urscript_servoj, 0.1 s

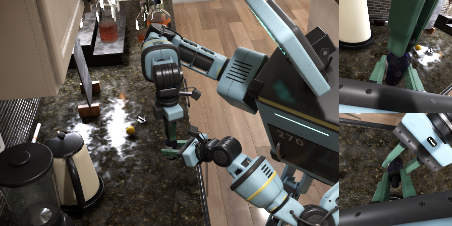R joints -16 118 63 120 -63 95 -102, 392 -309 199, 0 -2 -100, 41 91 -1, 22. L joints 78 -14 -64 94 -140 50 8, 393 -318 139, 17 -94 -31, -98 -18 0, 35. Torso joints 422. Camera 1148 447 1039, -58 -57 -58, -67 74 -7
servoj([-0.2740, 2.0577, 1.0957, 2.0858, -1.1082, 1.6662, -1.7870]) # right
rq_move(205) # right
servoj([1.3574, -0.2372, -1.1117, 1.6419, -2.4367, 0.8689, 0.1413]) # left
rq_move(175) # left
set_torso([0.422])

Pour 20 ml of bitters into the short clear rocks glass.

servoj([-0.3011, 2.0484, 1.1296, 2.0863, -1.1116, 1.6769, -2.2612]) # right
rq_move(225) # right
servoj([1.3586, -0.2394, -1.1084, 1.6363, -2.4320, 0.8696, 0.1434]) # left
rq_move(185) # left
